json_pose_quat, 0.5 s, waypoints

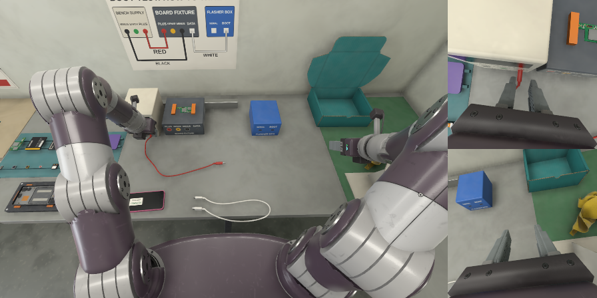R 406 -406 166, 63 -1 -77, 0 -100 1, 50. L 573 262 67, 43 -3 -90, -9 -100 -1, 28. Base. Head -3 54. Camera 16 -4 718, 58 -3 -81, -5 -100 0
{"right": {"position": [0.406, -0.406, 0.166], "rotation": [0.004, 0.942, -0.001, 0.336], "gripper": 0.050}, "left": {"position": [0.573, 0.262, 0.067], "rotation": [0.007, 0.974, -0.044, 0.222], "gripper": 0.028}, "base": [0.000, 0.000, 0.000], "head": [-0.050, 0.949]}

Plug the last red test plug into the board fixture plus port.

{"right": {"position": [0.405, -0.406, 0.167]}, "left": {"position": [0.516, 0.177, 0.087], "rotation": [0.080, 0.921, -0.292, 0.245], "gripper": 0.043}, "head": [-0.048, 0.949]}
